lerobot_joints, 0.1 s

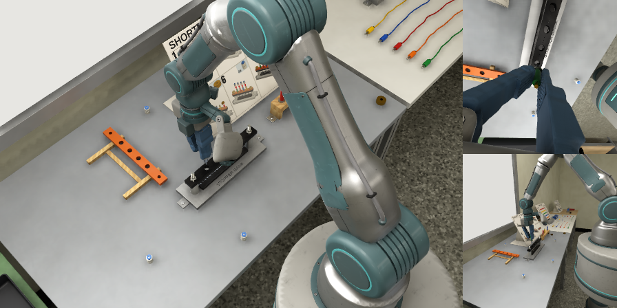R joints -1 35 113 -1 39 -94, 499 3 144, -12 -1 -99, -99 -9 13, 10. Torso joints 276. Camera -98 416 1187, 43 -36 -82, -64 -77 0
{"j1.pos": -0.6, "j2.pos": 35.3, "j3.pos": 113.1, "j4.pos": -0.9, "j5.pos": 38.6, "j6.pos": -93.9, "grip.pos": 11, "t1.pos": 275.8}

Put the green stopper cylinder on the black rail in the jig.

{"j1.pos": -0.6, "j2.pos": 36.6, "j3.pos": 113.5, "j4.pos": -1.0, "j5.pos": 36.9, "j6.pos": -93.8, "grip.pos": 0, "t1.pos": 275.8}
